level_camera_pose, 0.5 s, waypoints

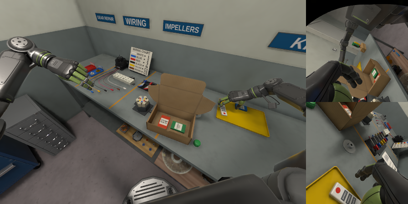R 491 499 440, 5 99 16, -97 0 26, 85, tips 15 -3 125, 24 96 126, 6 98 125, -10 40 66, -21 39 59. L -288 273 362, 48 85 20, -79 33 52, 32, tips 15 -24 125, 24 -70 125, 7 -70 125, -10 -40 66, -22 -39 60. Base. Head -12 46. Camera 566, 0 72 69, 100 0 0
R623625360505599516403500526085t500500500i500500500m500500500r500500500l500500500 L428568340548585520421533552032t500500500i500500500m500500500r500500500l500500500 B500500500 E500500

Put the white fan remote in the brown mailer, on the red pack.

R623628361505599515404501527047t500519499i500483499m500483500r500500499 L428568340548585520421533552031
